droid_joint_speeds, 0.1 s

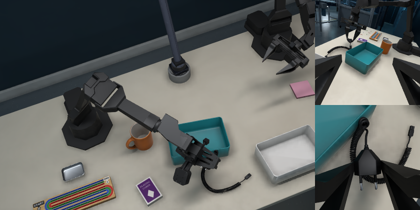R joints 33 31 72 18 67 86, 482 -134 95, 0 33 -94, 86 48 18, 34. L joints 12 -16 137 91 65 71, 324 224 237, 17 -96 -20, -96 -21 17, 66. Camera 979 -402 1214, -58 16 -80, 42 90 -12

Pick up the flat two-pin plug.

[0.05, -0.18, 0.05, -0.12, -0.03, -0.60, 0.64, 0.00, 0.00, 0.00, 0.00, 0.00, 0.00, 0.00]
